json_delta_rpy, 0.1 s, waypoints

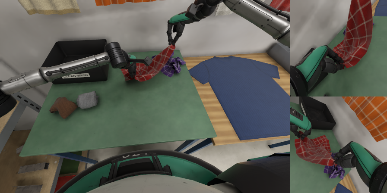R 565 -211 1127, 5 3 -100, 81 58 5, 0, tips 15 41 125, 25 50 125, 7 51 126, -10 42 57, -22 41 52. L 513 -13 1003, 6 -1 -100, -95 29 -6, 0, tips 15 -35 125, 25 -49 125, 6 -50 126, -10 -42 57, -22 -41 52. Base. Head -9 54. Camera 81 -11 1423, 56 -9 -83, -15 -99 0

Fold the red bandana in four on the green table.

{"right": {"position": {"x": -23.5, "y": 0.3, "z": 15.4}, "rotation": {"roll": 0.5, "pitch": -0.8, "yaw": -0.6}, "thumb": {"thumb_x": 0.8, "thumb_y": 10.5, "thumb_z": -3.2}, "index": {"index_x": -2.0, "index_y": -5.2, "index_z": -2.0}, "middle": {"middle_x": -0.6, "middle_y": -4.7, "middle_z": -2.3}, "ring": {"ring_x": -0.1, "ring_y": -0.3, "ring_z": 0.3}, "little": {"little_x": 0.3, "little_y": 0.0, "little_z": 0.0}}, "left": {"position": {"x": -3.7, "y": 23.7, "z": 39.7}, "rotation": {"roll": -0.3, "pitch": -0.5, "yaw": -2.3}, "thumb": {"thumb_x": 0.7, "thumb_y": -12.2, "thumb_z": -4.0}, "index": {"index_x": -1.6, "index_y": 4.7, "index_z": -2.6}, "middle": {"middle_x": -0.5, "middle_y": 5.6, "middle_z": -2.8}, "ring": {"ring_x": -0.1, "ring_y": -0.2, "ring_z": -0.2}, "little": {"little_x": 0.3, "little_y": 0.0, "little_z": -0.1}}, "base": {"forward": 0.5, "left": -0.4, "turn_left": 0.0}, "head": {"pan": 0.8, "tilt": -0.2}}
